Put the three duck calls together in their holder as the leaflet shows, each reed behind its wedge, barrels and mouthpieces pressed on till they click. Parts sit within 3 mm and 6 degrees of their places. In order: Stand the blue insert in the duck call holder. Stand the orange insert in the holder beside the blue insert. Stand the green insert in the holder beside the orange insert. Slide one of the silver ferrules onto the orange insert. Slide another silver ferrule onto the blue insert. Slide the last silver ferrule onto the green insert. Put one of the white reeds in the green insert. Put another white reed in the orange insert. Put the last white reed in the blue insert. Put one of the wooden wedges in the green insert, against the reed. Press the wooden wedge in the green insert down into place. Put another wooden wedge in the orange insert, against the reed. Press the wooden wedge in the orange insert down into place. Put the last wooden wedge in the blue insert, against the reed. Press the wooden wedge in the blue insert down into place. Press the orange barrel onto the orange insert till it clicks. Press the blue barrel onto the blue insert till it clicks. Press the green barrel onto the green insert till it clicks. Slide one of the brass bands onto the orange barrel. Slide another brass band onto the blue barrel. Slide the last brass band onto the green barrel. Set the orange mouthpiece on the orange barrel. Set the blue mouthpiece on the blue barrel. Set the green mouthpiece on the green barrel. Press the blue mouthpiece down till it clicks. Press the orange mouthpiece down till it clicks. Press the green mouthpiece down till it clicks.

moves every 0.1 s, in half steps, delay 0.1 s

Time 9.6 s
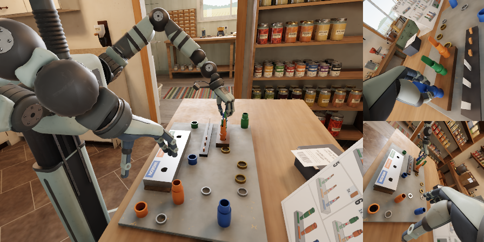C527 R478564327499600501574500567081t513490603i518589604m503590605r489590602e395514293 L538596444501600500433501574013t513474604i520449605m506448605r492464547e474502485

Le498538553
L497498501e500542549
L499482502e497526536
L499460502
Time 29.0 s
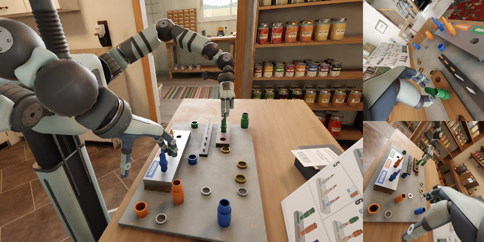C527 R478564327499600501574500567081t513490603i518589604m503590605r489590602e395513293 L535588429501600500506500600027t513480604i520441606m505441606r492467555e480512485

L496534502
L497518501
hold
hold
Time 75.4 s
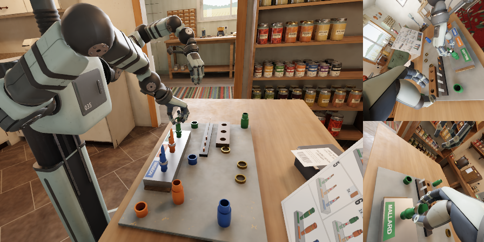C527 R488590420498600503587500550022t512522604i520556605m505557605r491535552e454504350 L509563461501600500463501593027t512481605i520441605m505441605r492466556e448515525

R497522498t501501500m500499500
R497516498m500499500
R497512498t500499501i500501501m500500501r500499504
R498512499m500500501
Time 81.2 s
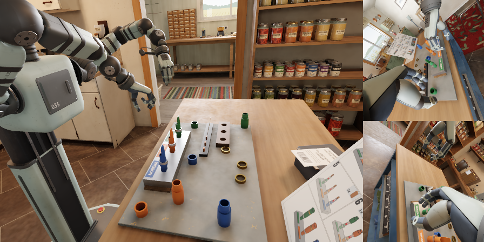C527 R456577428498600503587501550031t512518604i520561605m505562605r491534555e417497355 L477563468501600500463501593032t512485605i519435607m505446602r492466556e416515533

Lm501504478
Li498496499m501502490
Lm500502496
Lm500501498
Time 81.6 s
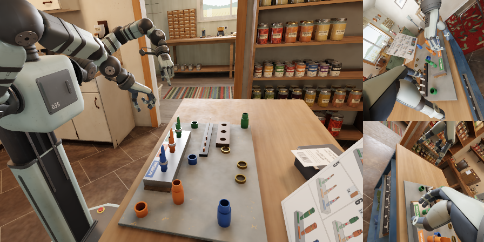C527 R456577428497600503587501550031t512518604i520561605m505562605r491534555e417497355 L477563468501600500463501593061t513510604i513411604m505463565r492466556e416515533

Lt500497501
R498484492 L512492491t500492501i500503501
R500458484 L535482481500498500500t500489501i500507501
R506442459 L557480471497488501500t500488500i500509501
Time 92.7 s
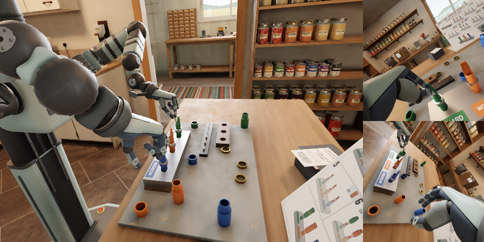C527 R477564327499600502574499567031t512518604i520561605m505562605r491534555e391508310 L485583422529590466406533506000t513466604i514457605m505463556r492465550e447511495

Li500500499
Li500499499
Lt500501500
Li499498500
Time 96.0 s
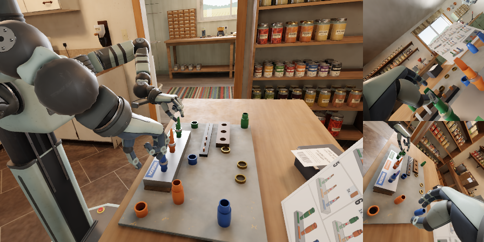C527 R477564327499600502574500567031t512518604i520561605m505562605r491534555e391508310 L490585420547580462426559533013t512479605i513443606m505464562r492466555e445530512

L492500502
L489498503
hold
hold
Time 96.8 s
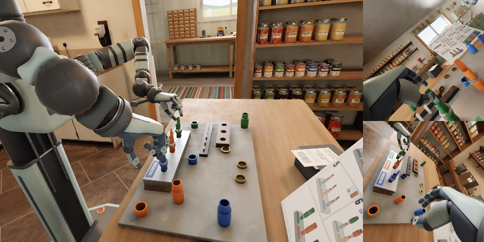C527 R478564327499600502574500567031t512518604i520561605m505562605r491534555e391508310 L489581420546580462425558533009t512476605i513445606m505464562r492466555e444529512

L557450537504488528500t500501500i500499500e478418487
L577470551506484536500t499504501m500500501r500500501
L581490551505484538500
L580506549505484538500
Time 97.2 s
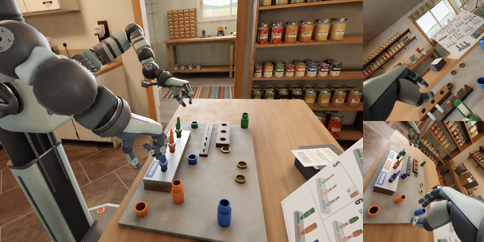C527 R477564327499600502574499567031t512518604i520561605m505562605r491534555e391508310 L501573428531589467413541527006t513474604i513447605m505464563r492466556e440514511

L575518546506486536500
L564540541506486536500
L554560535504486535500
L538576526504488528500
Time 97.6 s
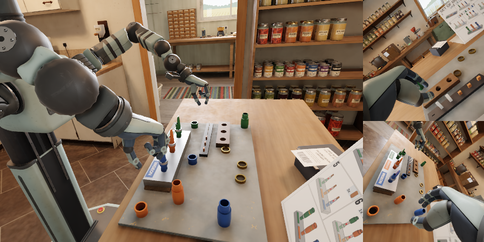C527 R477564327499600502574500567031t512518604i520561605m505562605r491534555e391508310 L516579437509596473403515518006t513474604i513447605m505464563r492466556e442512505

L524578515504490521500
L509566508502494513500
L501546503
L496522502
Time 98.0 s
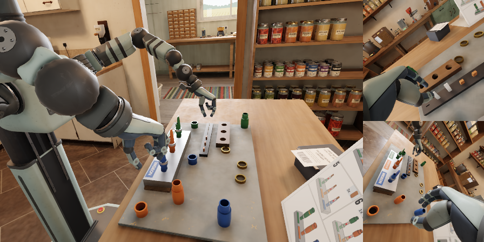C527 R478564327499600502574500567031t512518604i520561605m505562605r491534555e391508310 L520594439497597475401501513006t513474604i513447605m505464563r492466556e448518498

L497506501
hold
hold
L504510500502500508500
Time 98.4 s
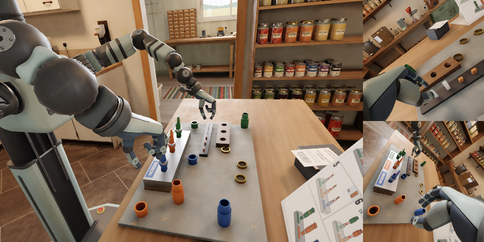C527 R477564327499600502574499567031t512518604i520561605m505562605r491534555e391508310 L520596439498597475401501513006t513474604i513447605m505464563r492466556e449520498

L509520501504500516500
L507524500503500514500
L503520499
L497512501
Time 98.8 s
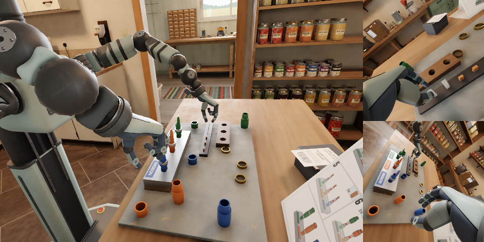C527 R478564327499600502574500567031t512518604i520561605m505562605r491534555e391508310 L522600439490597477401493512006t513474604i513447605m505464563r492466556e451521493

hold
hold
hold
Lt500499500
Lt500496500i500503500
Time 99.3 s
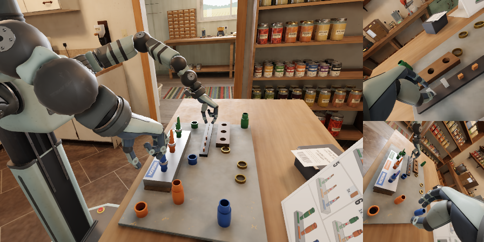C527 R477564327499600502574499567031t512518604i520561605m505562605r491534555e391508310 L521601439490597477401493512006t513474604i513447605m505464563r492466556e452522493

hold
Lt500496500i500504500
Lt500496500i500504500
Lt500496500i500504500
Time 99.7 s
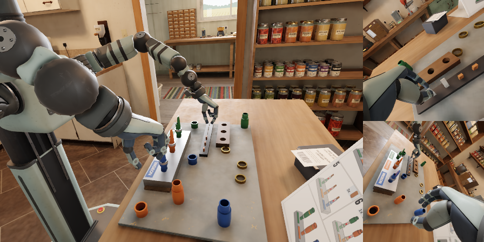C527 R477564327499600502574500567031t512518604i520561605m505562605r491534555e391508310 L521601439490597477401493512000t513470604i513451605m505464563r492466556e452522493

Lt500496500i501504500
Lt500496500i501504500
Lt500496500i501504500
Lt500498499i500502499m500500499r500500499
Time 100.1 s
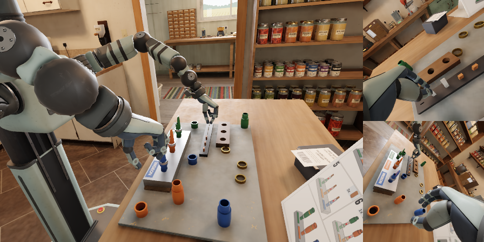C527 R477564327499600502574500567031t512518604i520561605m505562605r491534555e391508310 L521601439490597477401493512000t513466605i514455606m505464563r492466556e452522493

Lt500495498i500505498m500500498r500500497
Lm500500497
Lt501493498i501506498m500500497
L497494501m500500497r500500498
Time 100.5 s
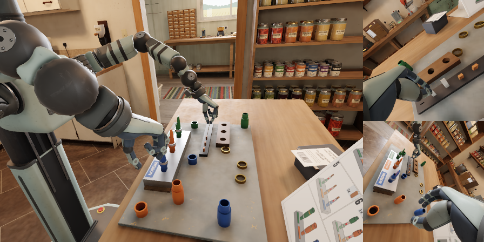C527 R477564327499600502574500567031t512518604i520561605m505562605r491534555e391508310 L522601439490597477401493512000t513466604i514456605m505463560r492466553e452522493

L497476501m500500497r500500498
L497452501r500500498e493484503
L497422501498500496500
L495404501496500495500m500500498r500499498
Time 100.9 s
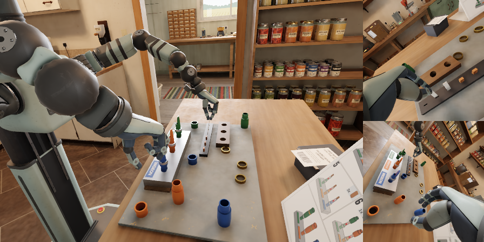C527 R477564327499600502574500567031t512518604i520561605m505562605r491534555e391508310 L521595439490597476401493512000t513465604i514455605m505463557r492466551e451520494

L492390498492502493500
L487388494489502491500
L481388489488502488500
L474396482488502488500
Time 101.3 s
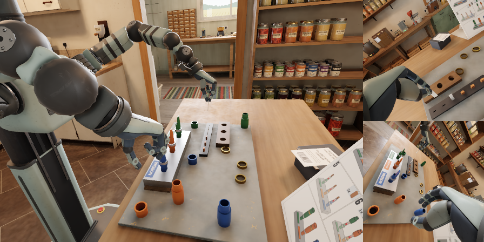C527 R477564327499600502574499567031t512518604i520561605m505562605r491534555e391508310 L520572438496595470401500513000t513465604i514455605m505463555r492465549e445511498

L458416465488502488500e477476519
L440440449488500488500
L426470437487500487500
L418488427487502487500
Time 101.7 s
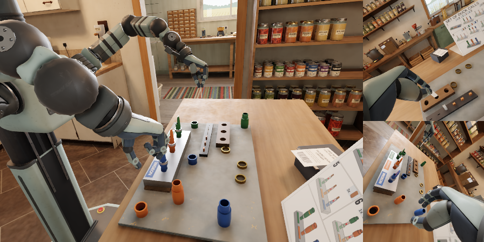C527 R477564327499600502574500567031t512518604i520561605m505562605r491534555e391508310 L511557429504593462401510514000t513465604i514455605m505463555r492465549e439505502

L416500426486502489500
L415502425486502489500
L415504428487502490500
L417510429487502490500
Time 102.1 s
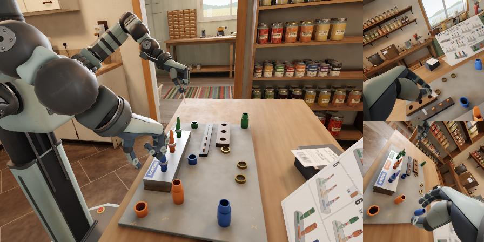C527 R477564327499600502574500567031t512518604i520561605m505562605r491534555e391508310 L494557413511588453403520513000t513465604i514455605m505463555r492465549e438502501

L430536439489502491500e525504452
L445566452491502492500
L467580473494502494500
L484578488
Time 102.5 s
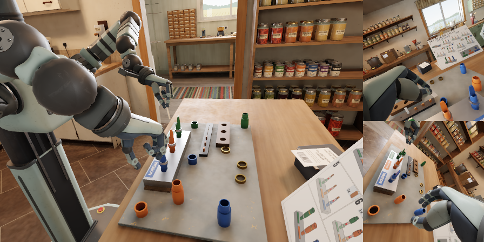C527 R477564327499600502574499567031t512518604i520561605m505562605r491534555e391508310 L480566401516583447405527513000t513465604i514455605m505463555r492465549e442502492

L492562498498500499500
L495544501
L496522502
hold
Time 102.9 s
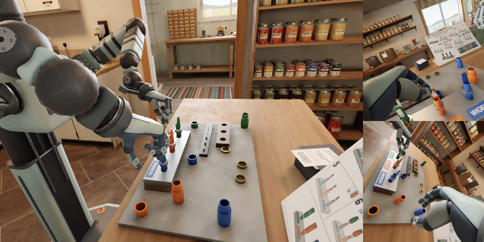C527 R477564327499600502574500567031t512518604i520561605m505562605r491534555e391508310 L480578400517583447405528513000t513465604i514455605m505463555r492465549e447508487

hold
hold
L496504502500496496500
L496508502500494493500
L497510501500496493500
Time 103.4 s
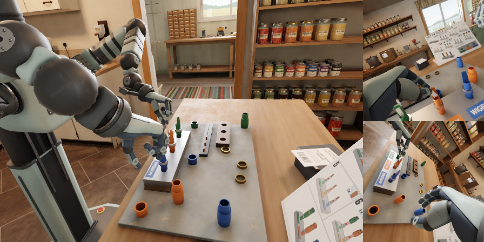C527 R477564327499600502574499567031t512518604i520561605m505562605r491534555e391508310 L480578400517583447405528513000t513465604i514455605m505463555r492465549e448509486

L499506502
L498504503501500498500
L500500504504500500500
L497500498515496498500
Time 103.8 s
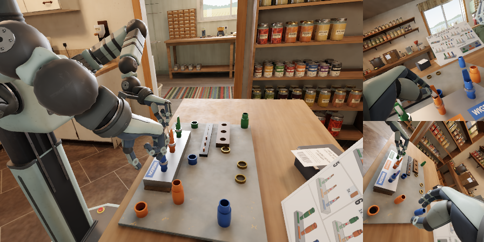C527 R477564327499600502574499567031t512518604i520561605m505562605r491534555e391508310 L480580400522582447406532511000t513465604i514455605m505463555r492465549e449510484

L495498490525492494500
L494498482529490492500
L496500484527490493500
L496500491516494496500
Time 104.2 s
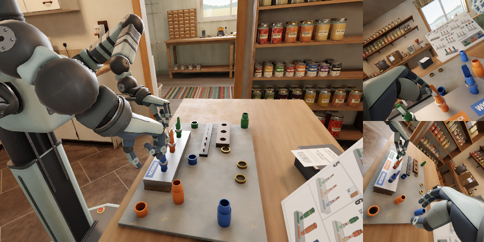C527 R477564327499600502574500567031t512518604i520561605m505562605r491534555e391508310 L479581399526588461406533511000t513465604i514455605m505463555r492465549e447504470

L497500501
hold
hold
hold
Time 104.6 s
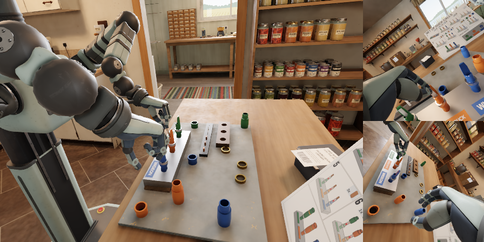C527 R477564327499600502574499567031t512518604i520561605m505562605r491534555e391508310 L479581398529590468407534511000t513465604i514455605m505463555r492465549e445503464

hold
hold
L496500502
L496500502
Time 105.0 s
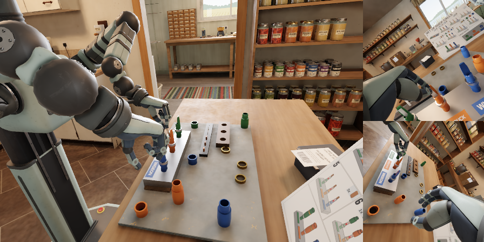C527 R477564327499600502574499567031t512518604i520561605m505562605r491534555e391508310 L479581397529590468407534511000t513465604i514455605m505463555r492465549e445503463

hold
hold
hold
L499502502499500497500
L497506501e508514495
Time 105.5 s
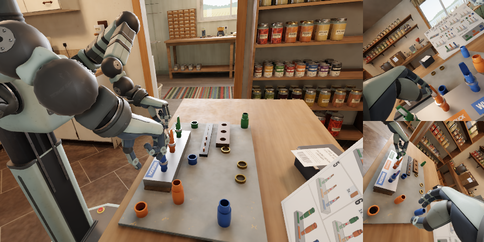C527 R477564327499600502574499567031t512518604i520561605m505562605r491534555e391508310 L479581397529590468407534511000t513465604i514455605m505463555r492465549e445503463

L496510502499500495500
L498510503499500495500
L498508503
L497504501
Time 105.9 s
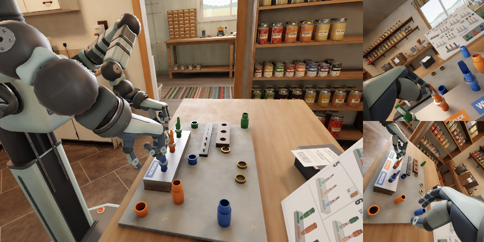C527 R477564327499600502574499567031t512518604i520561605m505562605r491534555e391508310 L479583397532589468408537511000t513465604i514455605m505463555r492465549e446505461

hold
hold
L498500503
hold
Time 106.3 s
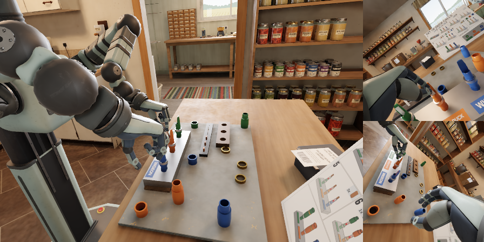C527 R477564327499600502574499567031t512518604i520561605m505562605r491534555e391508310 L479584397532589468408537511000t513465604i514455605m505463555r492465549e447505461

Lt500496499i501505499
Lt500499500i500502500
L496498502t500501500i500500499
Li500499500
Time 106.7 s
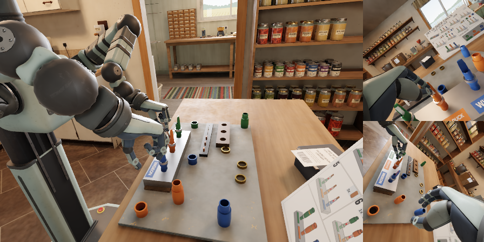C527 R477564327499600502574499567031t512518604i520561605m505562605r491534555e391508310 L479584397532589468408537511000t513466605i514455606m505463555r492465549e447505461

hold
Lt500501500i500498500
Lt500503500i499497500
Lt500507500i499493500m500500502r500501502
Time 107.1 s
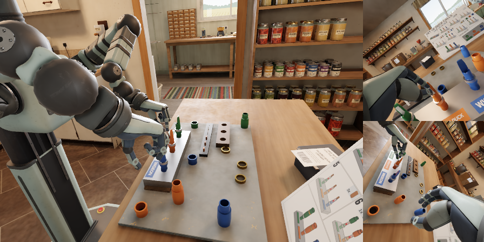C527 R477564327499600502574499567031t512518604i520561605m505562605r491534555e391508310 L479584397532589468408537511000t512467605i514454606m505463555r492465549e447505461

Lt500510500i499490500m500499503r500501504
Lt500509500i499491500m500500503r500501504
Lt500506500m500499503r500500504
Lm500500502
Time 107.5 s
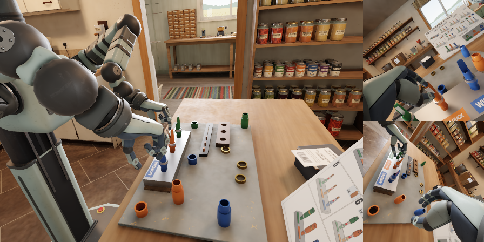C527 R477564327499600502574499567031t512518604i520561605m505562605r491534555e391508310 L479584397532589468408537511011t512477605i513444606m505463558r492466553e447505461

Lm500500502
hold
Lm500500502
hold
L499496502
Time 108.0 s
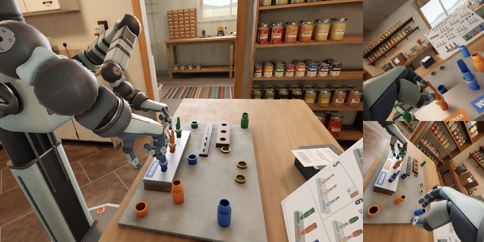C527 R477564327499600502574499567031t512518604i520561605m505562605r491534555e391508310 L479584397532589468408537511013t512478605i512442606m506463561r492466555e447505461

L496490502501506491500
L495482501503512483500
L492482502505518477500
L495486501504522474500
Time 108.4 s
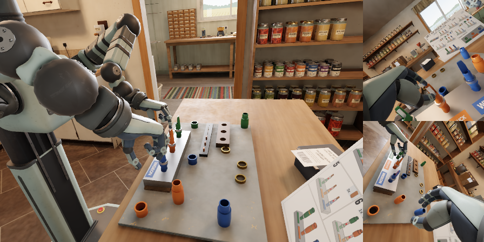C527 R477564327499600502574499567031t512518604i520561605m505562605r491534555e391508310 L479582397536587467411542515014t512479605i512442606m506463562r492466555e446504461

L495494501505524473500
L499500502505522473500
L507506500503512483500
L515508498501504494500
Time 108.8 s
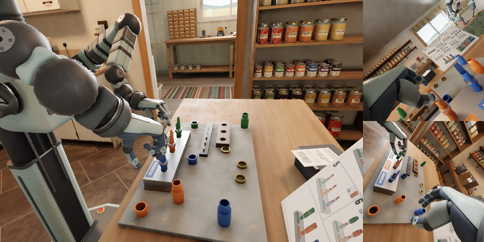C527 R477564327499600502574499567031t512518604i520561605m505562605r491534555e391508310 L479580397546581464424557531014t512479605i512442606m506463562r492466555e447504464

L518510494
L515512495
L510512499
L506512501
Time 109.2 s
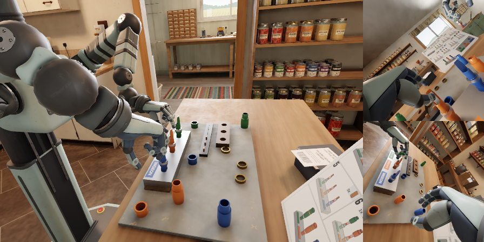C527 R477564327499600502574499567031t512518604i520561605m505562605r491534555e391508310 L483582396548580464426559532014t512479605i512442606m506463562r492466555e446504464

L504510500
L502510501
L493504503
L488498504
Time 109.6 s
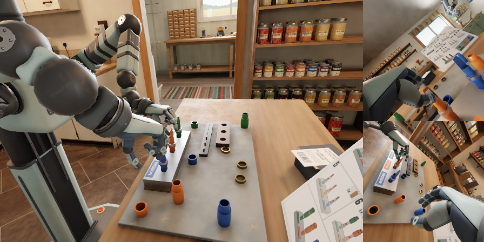C527 R477564327499600502574499567031t512518604i520561605m505562605r491534555e391508310 L485585395548580463426559532014t512479605i512442606m506463562r492466555e447505463

hold
hold
hold
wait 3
L498498503
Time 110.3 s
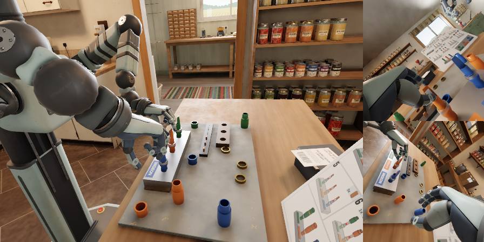C527 R477564327499600502574499567031t512518604i520561605m505562605r491534555e391508310 L483585396548580464426559532014t512479605i512442606m506463562r492466555e447505463

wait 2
L496498502
hold
L496486502t500496500i500505500
L498462503t501492498i501509498
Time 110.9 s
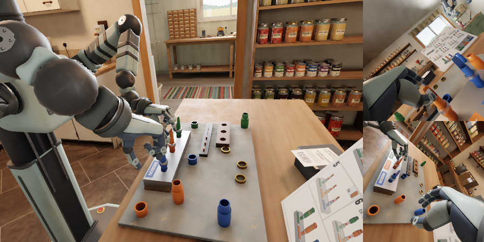C527 R477564327499600502574499567031t512518604i520561605m505562605r491534555e391508310 L483585396548580464426559532014t512479605i512442606m506463562r492466555e447505463

L514446515500496507500t503475491i505525490m500500498r500500498e485470545
L537448539501492517500t500499500i500501500m500500501r500500501
L557464560502490527500t500492498i501507498m500501500r500500499
L568480569502490532500t499508503i499491503m500500501r500500501
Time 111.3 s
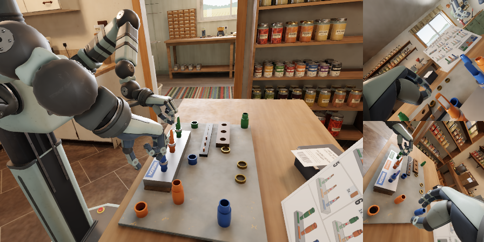C527 R477564327499600502574499567031t512518604i520561605m505562605r491534555e391508310 L487577399544583465422554530000t514466602i514456602m506463561r492466554e444500472

L571492569504488533500i499493502
L570498566504486533500
L568504565504486533500
L566514565503488534500
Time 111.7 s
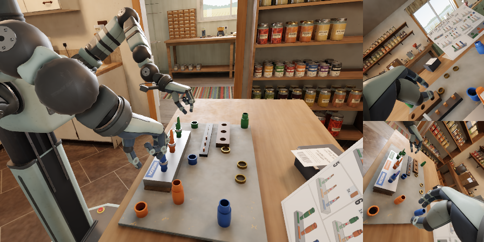C527 R477564327499600502574500567031t512518604i520561605m505562605r491534555e391508310 L501574413526592470409534524005t513473604i513448605m506463562r492466555e441498486

L562532563504488533500
L556552558502488532500
L544566543502490527500
L527570528503492518500
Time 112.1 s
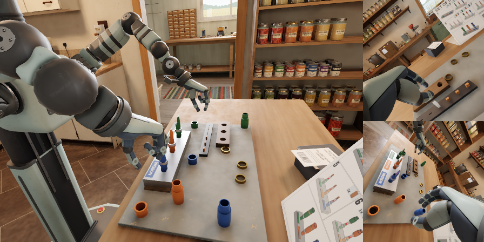C527 R477564327499600502574499567031t512518604i520561605m505562605r491534555e391508310 L514581426507596473402511516006t513474605i513447605m506463562r492466555e444504489

L511560513502496508500
L503546507501498503500
L500530504
hold
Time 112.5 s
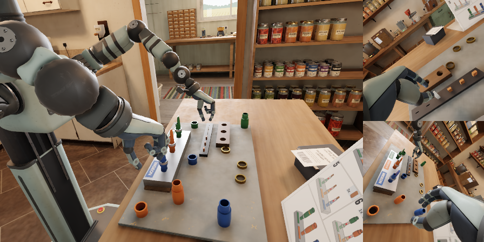C527 R477564327499600502574500567031t512518604i520561605m505562605r491534555e391508310 L518594430498597475401502512006t513474605i513447605m506463562r492466555e449511486

L497502501
hold
hold
L504510500501500510500
L508520498503500518500
